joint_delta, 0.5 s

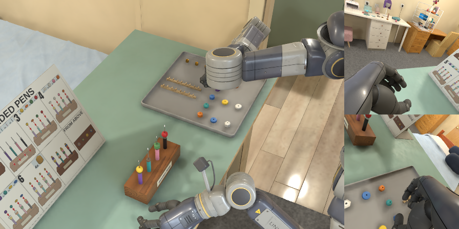R joints -12 87 106 114 -48 -93 -119, 385 -374 95, -2 -1 -100, 98 19 -2, 17, tips 17 24 106, 17 68 108, 6 44 74, -10 40 66, -21 39 60. L joints 56 11 -71 121 -22 -70 100, 526 191 159, 73 -37 -57, -45 -89 0, 25, tips 15 -27 124, 21 -66 125, 4 -67 125, -12 -67 122, -27 -69 109. Torso joints 627. Base. Camera 393 808 1111, 9 -71 -70, -99 -12 0

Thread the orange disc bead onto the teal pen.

R737403523368537449392498t501501500i500500501m500500500r499500500l500500500 L500500500500500500500501t500500500i500499500m500500500r500500500l500500500 B500500500
